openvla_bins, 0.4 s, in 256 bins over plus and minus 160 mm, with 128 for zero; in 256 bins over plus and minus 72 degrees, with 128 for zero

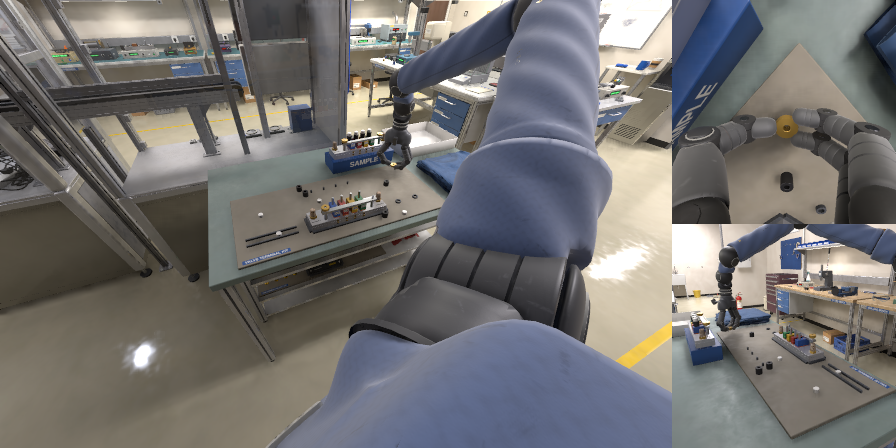R 260 -266 1057, 1 71 70, 89 32 -33, 16, tips 0 -20 158, 15 19 159, -15 19 160. Base. Head -48 44. Camera 585, 0 -71 -70

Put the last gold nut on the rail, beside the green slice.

101 157 72 128 135 135 2 128 128 128 128 128 128 128 128 128 128 128 128 128 128
